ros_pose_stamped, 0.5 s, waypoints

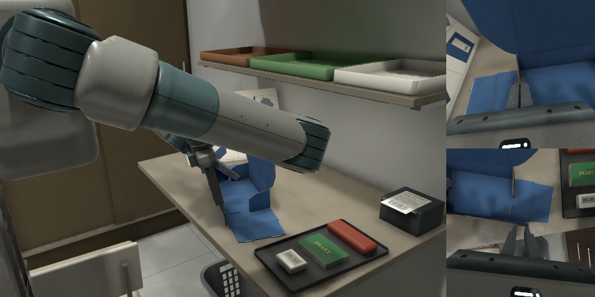R 440 58 90, 20 -5 -98, -28 -96 -1, 20. L 627 283 20, 71 -20 -67, -27 -96 0, 2. Base. Camera 41 -753 581, 43 83 -35, 88 -48 -5
right_pose: {position: {x: 0.4397, y: 0.0576, z: 0.0904}, orientation: {x: 0.985, y: -0.140, z: 0.105, w: 0.011}}
right_gripper: {position: 0.0197}
left_pose: {position: {x: 0.6273, y: 0.2832, z: 0.0200}, orientation: {x: 0.906, y: -0.125, z: 0.402, w: 0.055}}
left_gripper: {position: 0.0024}
base: {forward: 0.0000, left: 0.0000, turn_left: 0.000}

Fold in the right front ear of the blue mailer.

right_pose: {position: {x: 0.4204, y: 0.0563, z: 0.0607}, orientation: {x: 0.989, y: -0.141, z: 0.051, w: 0.009}}
left_pose: {position: {x: 0.6268, y: 0.2835, z: 0.0146}, orientation: {x: 0.908, y: -0.124, z: 0.397, w: 0.054}}
left_gripper: {position: 0.0000}
